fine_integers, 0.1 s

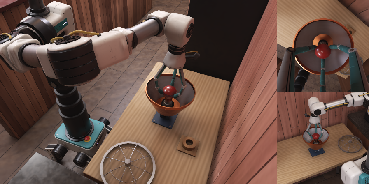R 574 2 178, 0 0 -100, -3 -100 0, 53, tips 0 -33 199, 29 17 199, -29 17 199. Camera 665 -624 793, -25 66 -71, 94 35 0
57446,168,17779,31388,-480,-49,5343,0,-3280,19871,2887,1704,19913,-2858,1654,19918

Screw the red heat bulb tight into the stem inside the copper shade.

57497,211,17767,30869,5731,-52,5483,0,-3357,19873,2951,1635,19901,-2904,1612,19908
